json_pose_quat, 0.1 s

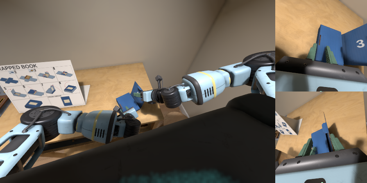R 456 -128 130, 68 42 -60, 23 -90 -37, 60. L 425 -14 40, 78 7 -62, 22 -96 16, 30. Base. Camera 149 -21 572, 58 -17 -79, -28 -96 0
{"right": {"position": [0.456, -0.128, 0.130], "rotation": [0.223, -0.893, -0.031, -0.389], "gripper": 0.060}, "left": {"position": [0.425, -0.014, 0.040], "rotation": [0.025, 0.890, 0.135, 0.436], "gripper": 0.030}, "base": [0.000, 0.000, 0.000]}

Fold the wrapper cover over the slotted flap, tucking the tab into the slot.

{"right": {"position": [0.454, -0.108, 0.123], "rotation": [0.231, -0.892, -0.027, -0.388]}, "left": {"position": [0.426, -0.013, 0.041], "rotation": [-0.038, 0.897, 0.103, 0.427]}}
